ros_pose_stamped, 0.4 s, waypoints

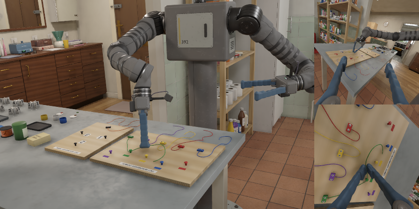R 700 26 42, 32 15 -94, 83 43 35, 1. L 375 317 172, 53 -84 -7, -84 -54 9, 124. Camera 1582 539 487, -85 -44 -29, -44 89 -6
right_pose: {position: {x: 0.6997, y: 0.0260, z: 0.0422}, orientation: {x: 0.513, y: 0.840, z: 0.151, w: 0.097}}
right_gripper: {position: 0.0011}
left_pose: {position: {x: 0.3754, y: 0.3170, z: 0.1724}, orientation: {x: 0.655, y: -0.324, z: 0.583, w: 0.354}}
left_gripper: {position: 0.1240}

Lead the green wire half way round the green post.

right_pose: {position: {x: 0.6757, y: -0.0080, z: 0.0427}, orientation: {x: 0.123, y: 0.980, z: 0.070, w: 0.140}}
right_gripper: {position: 0.0038}
left_pose: {position: {x: 0.3754, y: 0.3169, z: 0.1723}, orientation: {x: 0.656, y: -0.324, z: 0.583, w: 0.354}}
